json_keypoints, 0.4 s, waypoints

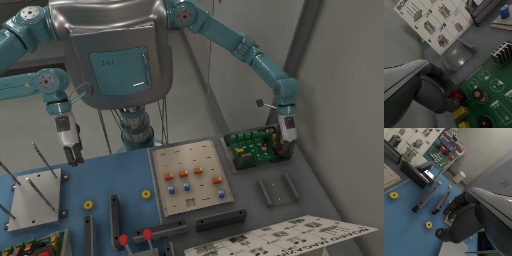R 445 -157 198, 0 0 -100, 100 0 0, 34, tips 15 23 124, 21 71 125, 4 71 125. L 461 521 46, -1 0 -100, -100 -1 1, 25, tips 16 -27 124, 23 -67 125, 7 -67 125. Base. Camera 1000 47 892, -63 16 -76, 23 97 1
{"right": {"points": [444.7, -157.4, 317.6, 417.9, -157.3, 197.6, 471.6, -157.1, 197.7], "thumb": [15.3, 22.5, 124.5], "index": [21.0, 71.2, 125.3], "middle": [4.2, 71.2, 125.2]}, "left": {"points": [462.0, 520.9, 166.1, 438.8, 520.4, 46.2, 483.8, 520.8, 46.0], "thumb": [15.5, -26.8, 124.3], "index": [23.3, -66.8, 125.2], "middle": [6.7, -66.9, 125.0]}, "base": [0.0, 0.0, 0.000]}

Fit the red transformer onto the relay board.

{"right": {"points": [444.5, -157.2, 317.5, 417.3, -157.2, 197.5, 471.0, -157.1, 197.4], "thumb": [15.9, 22.1, 124.5], "index": [21.0, 71.9, 125.2], "middle": [4.2, 71.3, 125.6]}, "left": {"points": [461.8, 520.2, 160.1, 446.3, 520.6, 40.2, 476.4, 520.6, 40.1], "thumb": [17.3, -40.4, 120.8], "index": [22.8, -59.6, 123.2], "middle": [6.0, -60.7, 122.7]}, "base": [0.1, 0.6, 0.001]}
